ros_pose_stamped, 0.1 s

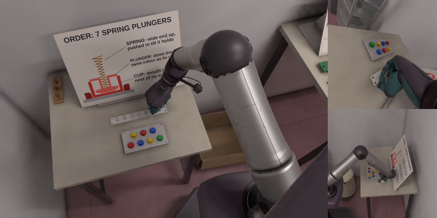R 462 264 15, 9 8 -99, -65 76 0, 0, tips 18 37 107, 19 52 108, 7 43 71, -10 40 64, -21 39 58. Base. Camera -7 271 898, 47 -3 -88, -10 -100 -2
pose: {position: {x: 0.4621, y: 0.2639, z: 0.0152}, orientation: {x: -0.349, y: 0.935, z: 0.022, w: 0.054}}
gripper: {position: 0.0000}
thumb: {thumb_x: 0.0176, thumb_y: 0.0368, thumb_z: 0.1066}
index: {index_x: 0.0191, index_y: 0.0515, index_z: 0.1081}
middle: {middle_x: 0.0066, middle_y: 0.0433, middle_z: 0.0714}
ring: {ring_x: -0.0096, ring_y: 0.0401, ring_z: 0.0635}
little: {little_x: -0.0209, little_y: 0.0392, little_z: 0.0577}
base: {forward: 0.0000, left: 0.0000, turn_left: 0.000}

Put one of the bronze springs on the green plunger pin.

pose: {position: {x: 0.4617, y: 0.2641, z: 0.0195}, orientation: {x: -0.349, y: 0.935, z: 0.022, w: 0.054}}
thumb: {thumb_x: 0.0176, thumb_y: 0.0388, thumb_z: 0.1058}
index: {index_x: 0.0191, index_y: 0.0497, index_z: 0.1072}
middle: {middle_x: 0.0066, middle_y: 0.0433, middle_z: 0.0705}
ring: {ring_x: -0.0097, ring_y: 0.0406, ring_z: 0.0627}
little: {little_x: -0.0208, little_y: 0.0396, little_z: 0.0571}
base: {forward: -0.0002, left: -0.0002, turn_left: 0.000}
